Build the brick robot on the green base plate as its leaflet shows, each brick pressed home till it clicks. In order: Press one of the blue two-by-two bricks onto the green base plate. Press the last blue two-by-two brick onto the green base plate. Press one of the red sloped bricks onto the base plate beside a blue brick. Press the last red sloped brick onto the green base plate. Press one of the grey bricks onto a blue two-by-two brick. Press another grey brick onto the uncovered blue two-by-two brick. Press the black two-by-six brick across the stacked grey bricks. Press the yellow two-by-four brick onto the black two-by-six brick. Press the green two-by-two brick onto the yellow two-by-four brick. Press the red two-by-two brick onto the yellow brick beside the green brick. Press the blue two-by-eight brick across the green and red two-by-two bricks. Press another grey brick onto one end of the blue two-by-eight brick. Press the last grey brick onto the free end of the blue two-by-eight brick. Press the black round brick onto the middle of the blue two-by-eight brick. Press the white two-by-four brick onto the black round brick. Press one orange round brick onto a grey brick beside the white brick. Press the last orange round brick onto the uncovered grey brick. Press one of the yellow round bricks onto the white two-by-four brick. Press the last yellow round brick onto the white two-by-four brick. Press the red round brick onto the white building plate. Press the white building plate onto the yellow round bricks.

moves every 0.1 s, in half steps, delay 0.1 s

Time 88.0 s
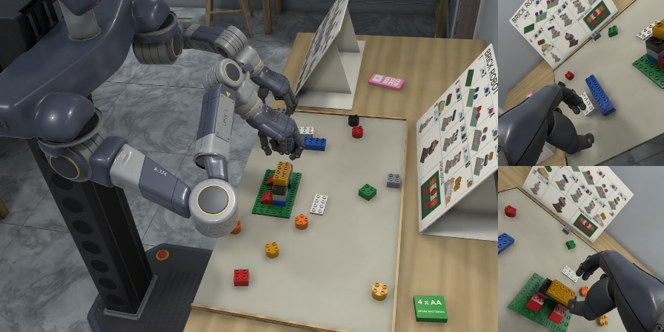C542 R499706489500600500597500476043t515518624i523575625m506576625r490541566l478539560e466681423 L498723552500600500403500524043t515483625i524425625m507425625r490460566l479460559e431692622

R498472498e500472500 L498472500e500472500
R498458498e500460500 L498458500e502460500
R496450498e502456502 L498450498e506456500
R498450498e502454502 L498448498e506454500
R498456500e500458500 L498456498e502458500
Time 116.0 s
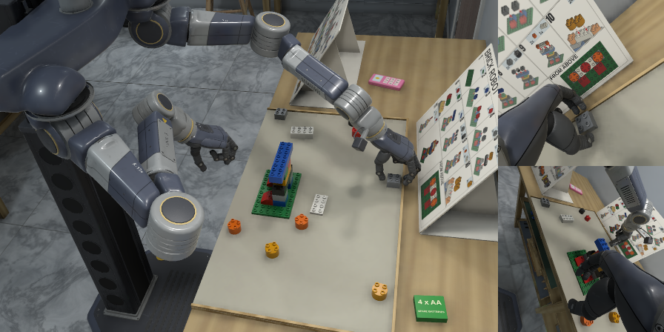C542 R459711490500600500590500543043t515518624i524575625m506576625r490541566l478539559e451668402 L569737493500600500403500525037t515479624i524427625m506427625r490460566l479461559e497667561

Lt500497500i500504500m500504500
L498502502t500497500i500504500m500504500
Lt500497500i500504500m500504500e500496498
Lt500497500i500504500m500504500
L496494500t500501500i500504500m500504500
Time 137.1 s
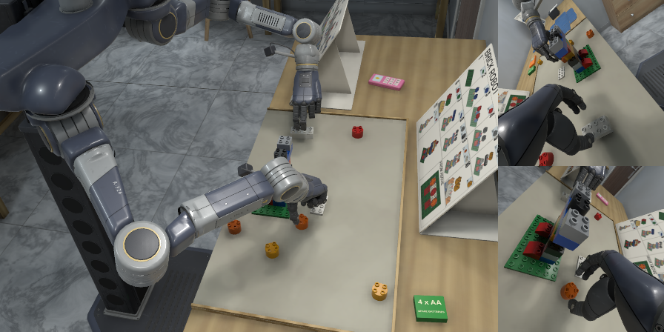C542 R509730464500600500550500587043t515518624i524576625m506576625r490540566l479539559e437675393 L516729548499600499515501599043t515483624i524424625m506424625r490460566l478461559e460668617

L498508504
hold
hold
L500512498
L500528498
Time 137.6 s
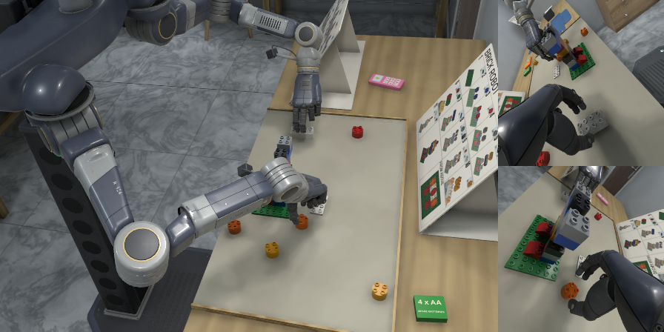C542 R509730463500600500550500587043t515518624i524576625m506576625r490540566l479539559e437675393 L516731549500600500516500599043t515483624i524424625m506424625r490460566l478461559e460669616

L498530500
L498524500
L498512500
hold
hold
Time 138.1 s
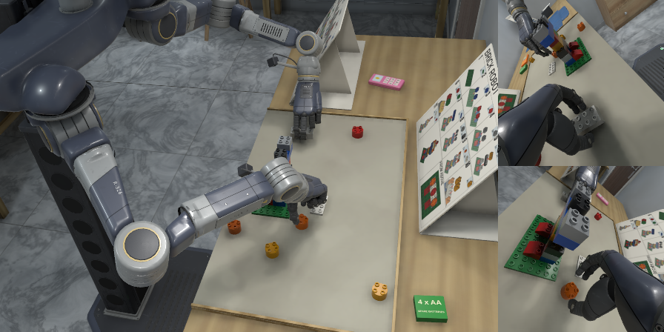C542 R509730463500600500550500587043t515518624i524576625m506576625r490540566l479539559e437675393 L516737549500600500516500599043t515483624i524424625m506424625r490460566l478461559e460672615

L498500498t500496500i500504500m500503500
Lt500495500m500504500
L498502500i500505500
L498502500t500497500i500504500m500504500
Lt500497500i500504500m500504500
L498500498i500504500
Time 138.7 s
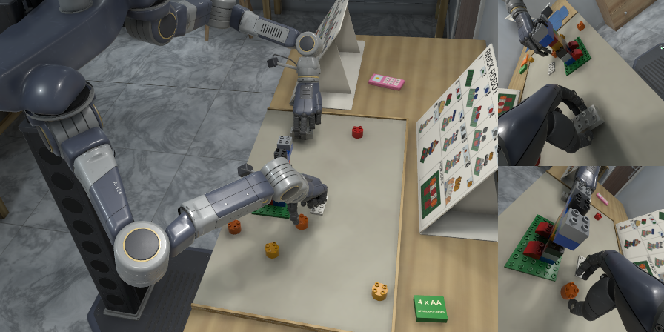C542 R509730463500600500550500587043t515518624i524576625m506576625r490540566l479539559e437675393 L516737549500600500516500599033t515478624i524430625m506429625r490460566l478461559e460672615

Lt500497500i500504500m500504500
L498494500t500501500i499500500m500504500
L498476500500498500500
L498454494500496500500t501488498i499506499m500504499r500500499l501500499e502476508
L493434476500484500500t502473492i499513496m499509496r500500497l501500498e503462512
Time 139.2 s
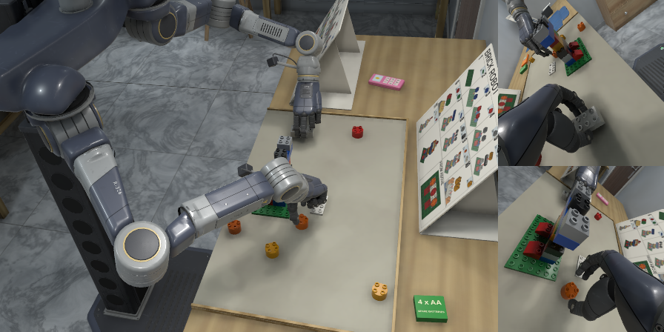C542 R509730463500600500550500587043t515518624i524576625m506576625r490540566l479539559e437675393 L516734549500600500515500599030t515478624i523432625m506434625r490460566l478461559e460670616

L485420457500470500500t503464487i498517495m499514494l501500497e495456516
L478418433500452500500i498517494r500500497e497450514
L475424417500442500500i498518494m499516493r500500497l501500498
L475432417500442500500r500500497l500500498e522424499
L477438425498446500500r500500497l500500498e533408490
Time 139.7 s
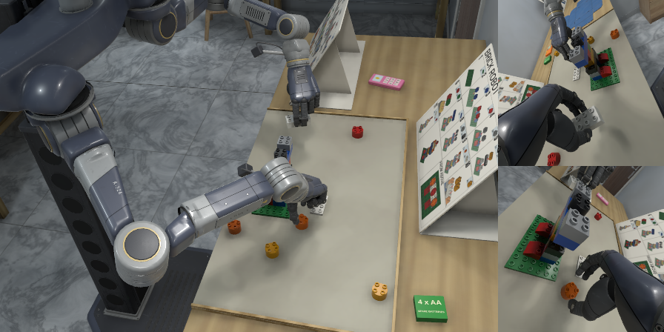C542 R509730463500600500550500587043t515518624i524576625m506576625r490540566l479539559e437675393 L511714533500600501477499597025t515474624i524434625m506434625r490460562l479460556e461653619

L478446431498448500500e539412478
L476454431500450502500r500499497l500499498e548450467
L478454431498452500500e556500458
L477462427498448500500e572536441
Re500500500 L477476419500440500500i497518494r499499498l500499498e594560406
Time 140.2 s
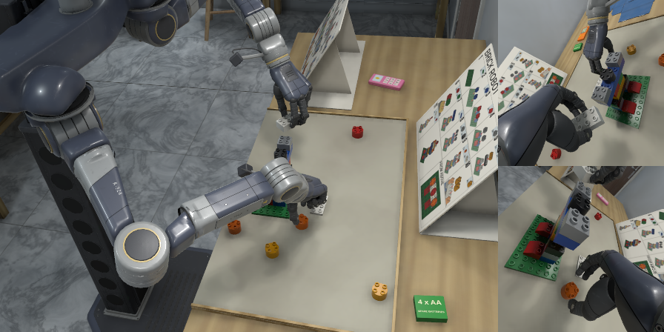C542 R509730463500600500550500587043t515518624i524576625m506576625r490540566l479539559e437675393 L506700514500600501435500576025t515474624i524434625m505434625r490459558l479460553e476645609

L477486413500436500500e604548373
L477490413500438500500e593514352
L477498425500444498500r500499499e571492359
L483512449500460498500
L488518473500478500500
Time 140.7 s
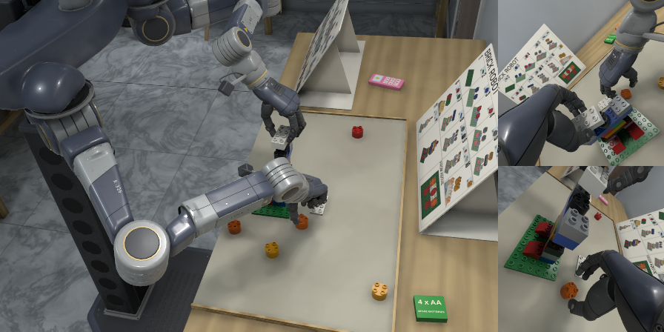C542 R509731463500600500550500587043t515518624i524576625m506576625r490540566l479539559e437675393 L500698492501600500405501532025t515474624i523434625m505434625r490458556l478459551e497650575

L496512492
hold
L498500502
hold
R498504500 L498500500
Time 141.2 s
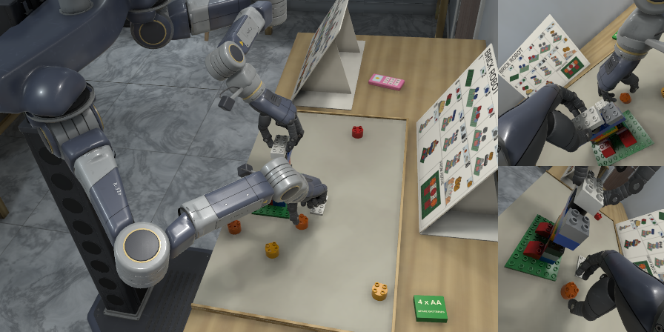C542 R509730463500600500550500587043t515518624i524576625m506576625r490540566l479539559e437675393 L499700490500600500403500526025t515474624i523434625m505434625r490458556l478459551e497651572

R498516500 L498502502
R498528502 L500504504
R498528502 L500506502
R498522500 L498506500
L498506500
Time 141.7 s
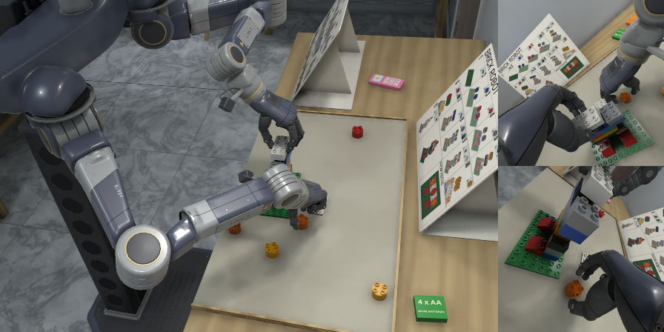C542 R509736463500600500550500587043t515518624i524576625m506576625r490540566l479539559e436679394 L500701490500600500404500526025t515474624i523434625m505434625r490458556l478459551e497652572

R498502500 L496508502
L496512502
L498516500
L498520500
L496524502
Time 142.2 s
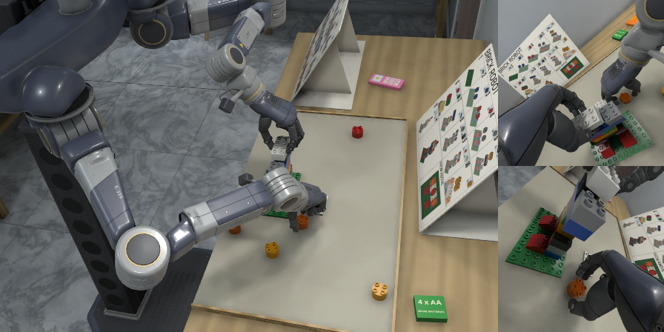C542 R509737463500600500550500587043t515518624i524576625m506576625r490540566l479539559e436679394 L500702490501600499404501526025t515474624i523434625m505434624r490458556l478459551e497652572

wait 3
L496522502
hold
R502498500
hold
hold
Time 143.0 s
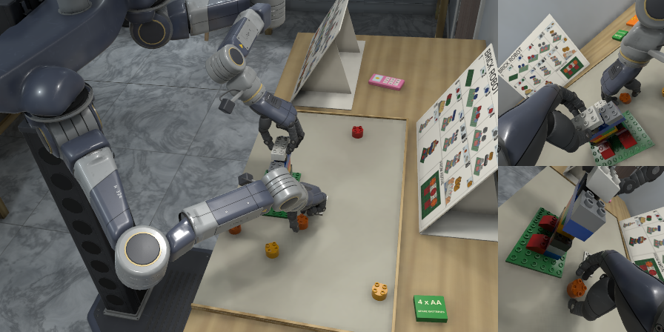C542 R509737463500600500550500587043t515518624i524576625m506576625r490540566l479539559e436679394 L500702490501600499404501526025t514475624i523434625m505434624r490458556l478459551e497653572

L496510502
L496498502
L496494502
L496490502e500488498
L496490500
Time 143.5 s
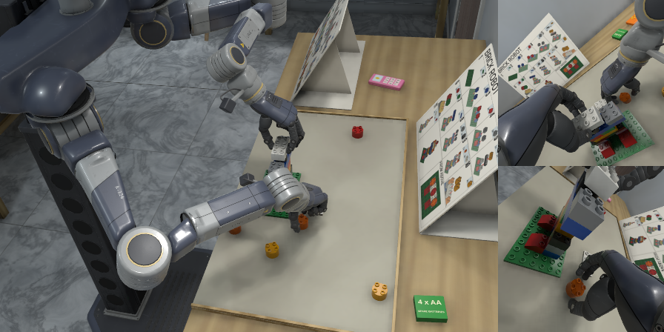C542 R509737463500600500550500587043t515518624i524576625m506576625r490540566l479539559e436679394 L500701490500600500404500526025t515475624i523434625m505434624r490458556l478459551e497651572

L496494500
hold
hold
L500502500
L498504500
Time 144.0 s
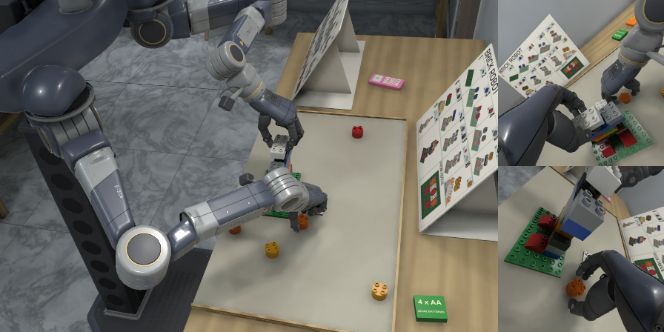C542 R509737463500600500550500587043t515518624i524576625m506576625r490540566l479539559e436679394 L499700490500600500404500526025t515475624i523434625m505434624r490458556l478459551e497651572

L496506500
L498506500
L498506500
L498506502
L498508500
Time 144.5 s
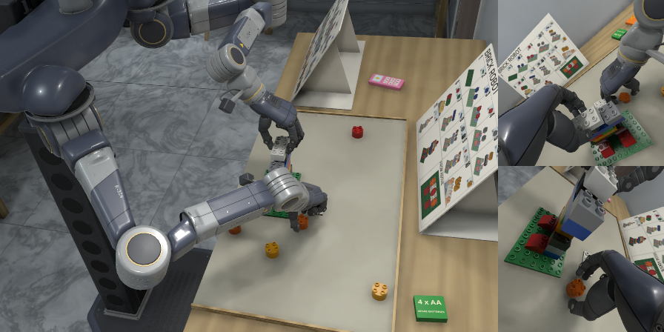C542 R509737463500600500550500587043t515518624i524576625m506576625r490540566l479539559e436679394 L499702490500600500404500526025t515475624i523434625m505434624r490458556l478459551e497652572

L498514500
L498516502
L498518502
hold
hold
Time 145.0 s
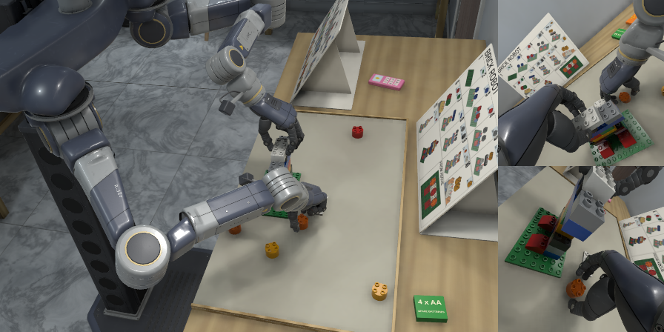C542 R509737463500600500550500587043t515518624i524576625m506576625r490540566l479539559e436679395 L499703490501600499403501526025t515475624i523435625m505434624r490458556l478459551e497653572

R500502500t500504500i500497500m500497500 L498512500t503474491i499513496m500511496
R500502500t500505500i500496500m500496500 L498510500t501491498i500504499m500504499
R500502500 L498508500t500501500i500499500m500499500
Rt500504500i500496500m500496500 L498506500t500502500i500497500m500498500
R498502500t500504500m500496500 L496502500t500502500i500496500m500496500
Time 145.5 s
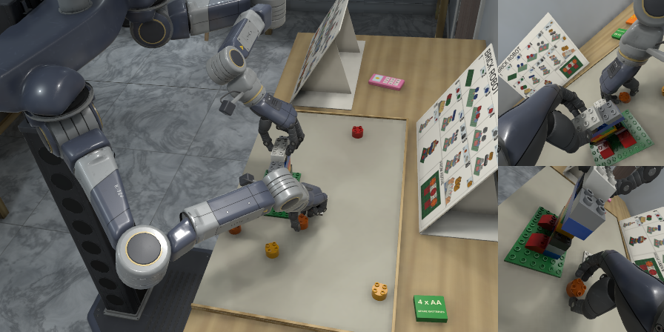C542 R509737463500600500550500587035t515522624i524572625m506572625r490540566l479539559e436679395 L500703490500600500404500526029t514477624i523433625m505434624r490458556l478459551e497653572

Ri500497500 L496492502t500503500i500496500m500496500
Rt500504500i500497501m500496501 L496472506t501506500i500493500m500492501r500500503l500501501
R498494502t500504500i500497501m500496501 L497456516500504500500t501505500m501494501r500501504l501502505e495476518
R498476502t500499500i500499500m500496500 L491464553500520500500t500502500r500502507l500501504e475482576
R498454502t500501499i500498499m500499499 L486482593500536500500r500500504l500501503e441500642
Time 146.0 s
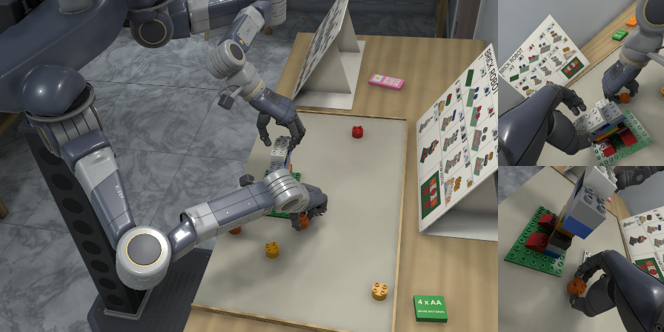C542 R509737463500600500550500587027t515526625i524569626m506567626r490540566l479539559e436678394 L499697492500600500404500530042t515483624i523426625m506425625r490458559l478460554e495649580

R496428506498504500500t501515496i499493498m500494497r500500499l500500499 L483506615500544500500r500500504l500500502e403518672
R497410510498506500500t503529490i498487496m500489495r500500497l500500497 L481524617500546500500r500500502e370524662
R495398522500514500500t504535486i497482495m499485494e517444487 L481532611500544502500r500500502l501500502e347526642
R492390537502524500500t504533487r500500497e524432495 L484530601500540502500r500500502e341518614
R489390547500530500500i498482494m499484493r500500497l501501498e530428502 L489524579500532500500l500500502e370508572
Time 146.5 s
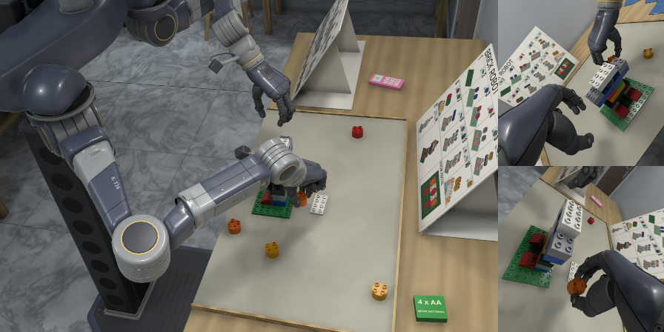C542 R509714467500600500557500582023t515528623i524568625m506566625r490540563l479539557e440664391 L495701522499600500424499565042t515482624i523425625m506425625r490459564l479461557e459654620

R489394553500534500500i498481494m500485494l501501498e537426512 L491516555500522498500r500501501l500500502e410500540
R490406563500544500500r500500497l501501498 L496508530500512498500r500501501
R485424579500554502500r500501497l500500498
R482454595500564502500e581458579
R481484605502570500500r500501497l500500498e591482611
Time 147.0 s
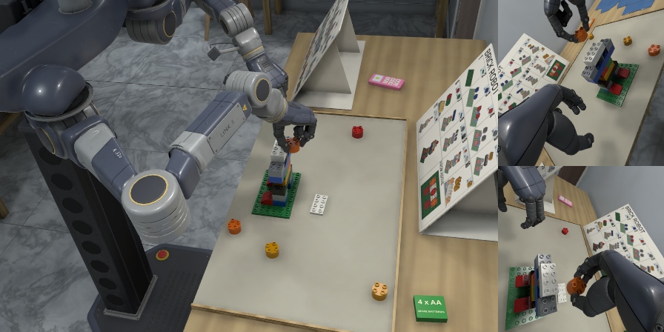C542 R505689485500600499585501552023t515528624i525567625m506565625r490540559l479540554e455646402 L493704532500600500434501575042t515482624i523425625m506425625r490460566l478461559e446654625

R484520591502560498500e575494606
R488552565500544500500e551510585 L498500500
R492556533500524500500r500501499l500501499e527522546
R495544508502508500500e507522516
R496526498502502500500
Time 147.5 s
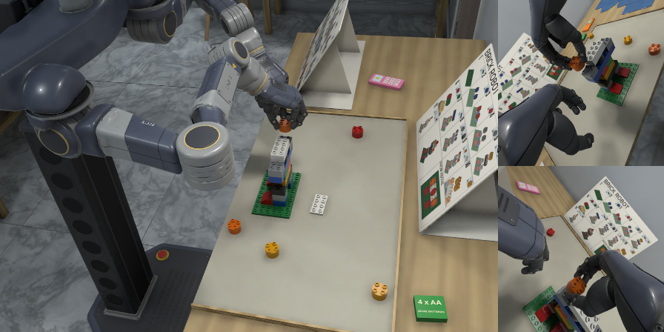C542 R503698503500600499599500514023t515528624i525567625m506565625r490541557l478541552e467648421 L494705533500600500434500575042t515482624i523425625m506425625r490460566l478461559e447655625

Rm500486494r500502499l500501499
hold
hold
hold
hold
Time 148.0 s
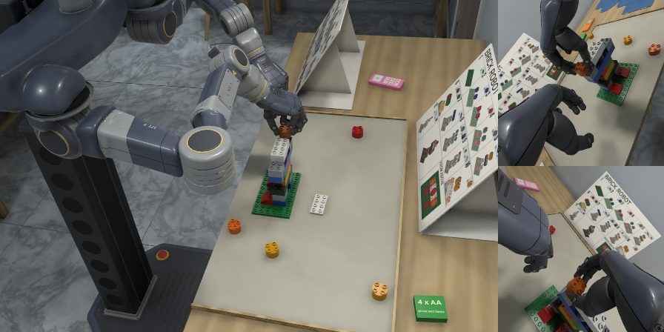C542 R503700503500600500599500513023t515528624i525567625m506565625r490543556l478542551e467649421 L494705533500600500434500575042t515482624i523425625m506425625r490460566l478461559e447655625

R498500496
R496500496 L496500496
hold
R498498498
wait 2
R495500490500504500500
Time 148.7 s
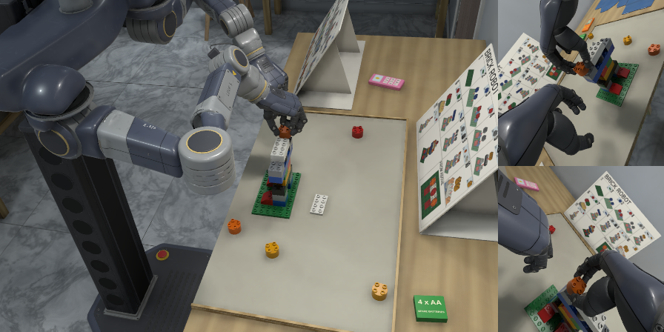C542 R503700503500600500599500513023t515528624i525567625m506565625r490543556l478542551e467649420 L493705532500600500434500575042t515482624i523425625m506425625r490460566l478461559e447655625

R493500482500508500500
R493500486
hold
R498502498 L498500500
hold
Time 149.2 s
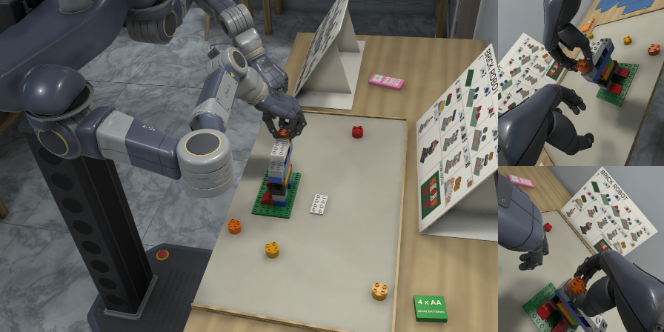C542 R502700501500600500600500510023t515528624i525567625m506565625r490543556l478542551e467649419 L493705532500600500434500575042t515482624i523425625m506425625r490460566l478461559e447655625

R496504498
R496506498
R498508498i496481493m499487495
R498508498
R498508498 L498498498
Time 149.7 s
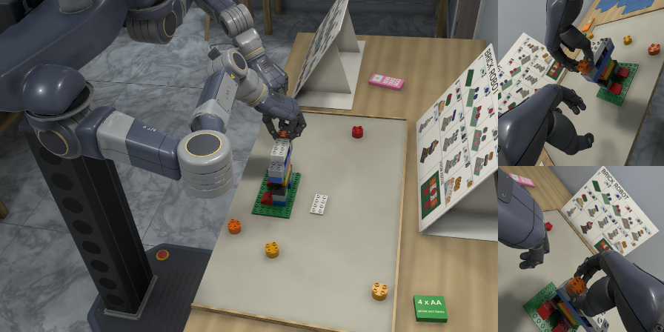C542 R502702501500600500600500510023t515528624i524567625m506565625r490543556l478542551e467650419 L493705533500600500434500575042t515482624i523425625m506425625r490460566l478461559e447655625

R498512496
R498516496
R498518496
R498514496
hold
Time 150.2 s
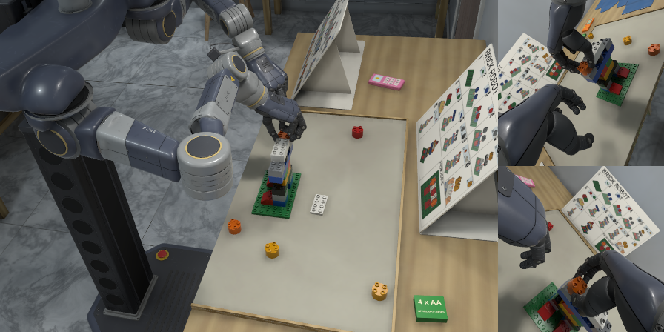C542 R502703501501600500599499510022t514528624i523567625m505564624r490543556l478542551e466651419 L493705533500600500434500575042t515482624i523425625m506425625r490460566l478461559e447655625

hold
Rt502517495i499490497m501493498
R498508496t500501500i500500501m500499500
R498506496t500499500i500502500m500501500
R496504496t500498500i499503500m499503500
R496500498t500497500i500503500m500504500
R498492498t499491500i500508500m500509500r500499502l500499501 L496498496
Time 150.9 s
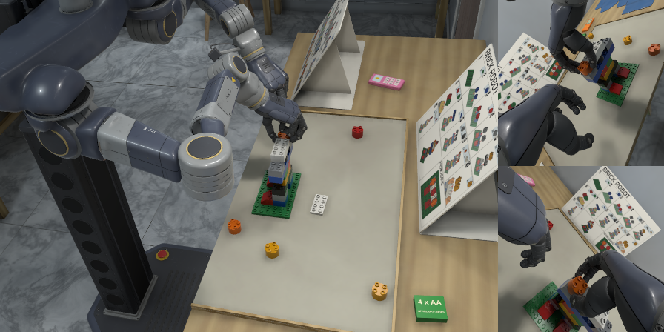C542 R502703501500600500600500510029t515525624i523570625m505567625r490543556l478542551e466651419 L494705533500600500434500575042t515482624i523425625m506425625r490460566l478461559e447655625

R498474496t499490500i500508500m501508500r500496504l501498505e500480500 L489494479500496500500
R501458488t500494500i500504500r500499505l500499503e498472492 L481490457500494500500
R517460457500502500500m501502501r500499503l501498505e482480465 L474484432500492500500
R535474424500504500500t501501500r499501505l500500503e466490440 L466482410502488500500
R546496403500504500500i500499500l500500503e458504431 L461488392502484500500
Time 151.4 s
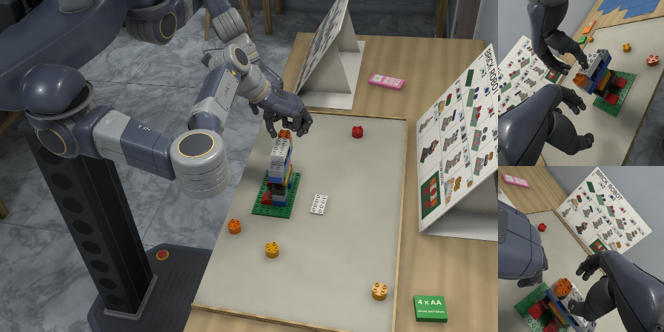C542 R506695492500600500600500508044t515517624i524576625m506575625r490541561l478540556e463646412 L488702519500600500429500570042t515482624i523425625m506425625r490460566l478461559e466655616

R549516395500506500500l500500502e452516435 L459496386500484500500
R549532393r500500502e448522437 L457510386500484500500
R548540397500504498500e451526447 L457524390500484500500
R546542397500506498500l501500501e453528455 L457542394498486500500
R546542399r500499501e460530466 L460558402498486500500
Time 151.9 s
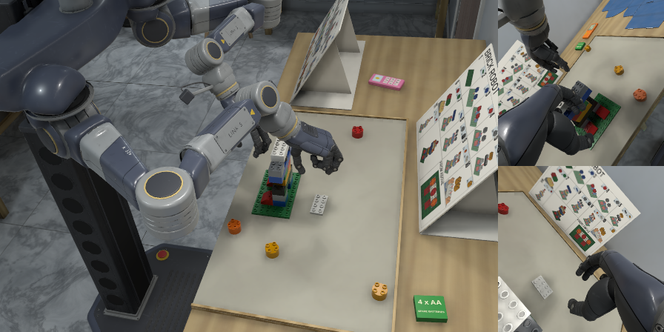C542 R520704463500600500600500504043t515518624i524576625m506575626r490541565l478540559e449652396 L478707489500600500419500559042t515482624i523425625m506425625r490460566l478461559e497659572

R548542399500504500500e466524474 L462566408500486500500
R550542399500506498500l500499501e473522482 L464570412500488500500
R548544401500506498500e479522487 L467568422500490500500
R548544401500504498500 L474562436500492498500
R548542401500504500500 L481550459498494498500
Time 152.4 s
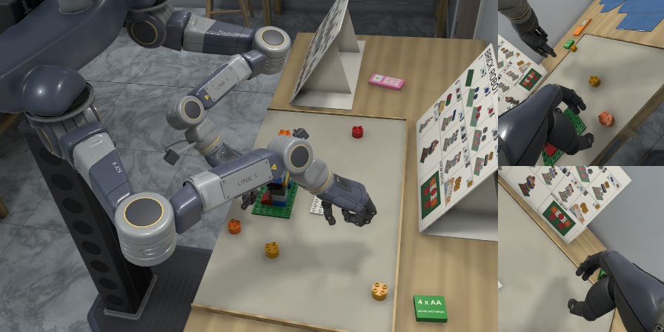C542 R534717435500600500600500500043t515518624i524576625m506575626r490540566l478539560e442659391 L469725466500600501413499549042t515482624i523425625m506425625r490460566l478461559e495671540

R548540403500506500500m500501500 L489536481
R543542413 L496518494
R536540428498504498500e513522515
R525536450e513516515
R512528473e509514511
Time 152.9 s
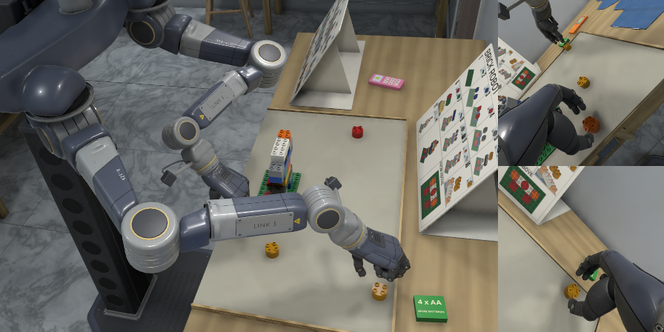C542 R545728412499600500600501496043t515518624i524576625m506576626r490540566l478539560e443665394 L468730463500600500412500548042t515482624i523425625m506425625r490460566l478461559e493674537

R503514492
hold
hold
hold
hold
R498498504
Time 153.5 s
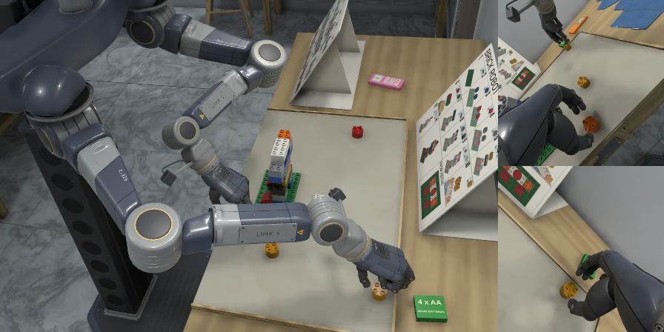C542 R546730411500600500600500496043t515518624i524576625m506576626r490540566l478539560e444666394 L468730463500600500412500548042t515482624i523425625m506425625r490460566l478461559e493674537

R499498508 L500498504
hold
hold
hold
L498514502
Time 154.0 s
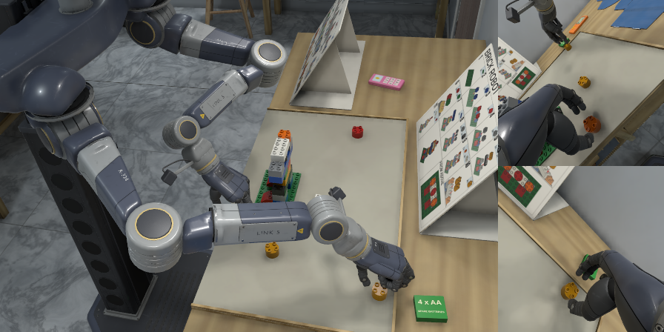C542 R546730412500600500600500496043t515518624i524576625m506576626r490540566l478539560e444666395 L468730463500600500412500548042t515482624i523425625m506425625r490460566l478461559e493674538

L498526502
L498528504
L498522502
L498512502
hold
